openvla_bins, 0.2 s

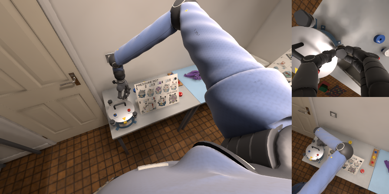R -188 -8 956, 0 63 78, 45 -69 57, 23, tips 0 -23 176, 15 22 178, -15 22 177. Base. Head -19 50. Camera 906, 0 -63 -77

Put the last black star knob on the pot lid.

127 128 128 128 178 188 13 128 126 129 128 129 129 128 130 129 128 128 128 128 128
